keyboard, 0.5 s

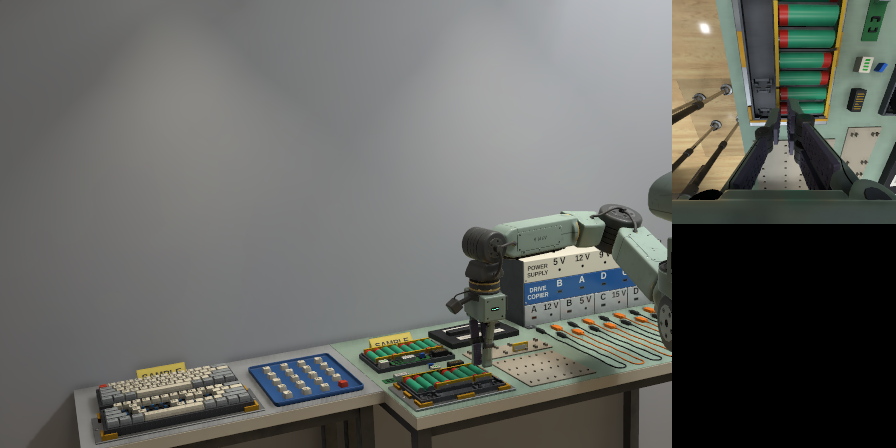R 280 592 1592, -2 100 4, -34 -4 94, 8. Camera 1453, -1 18 98, 100 6 0

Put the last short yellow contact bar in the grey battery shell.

> d66 r8 w104 k1
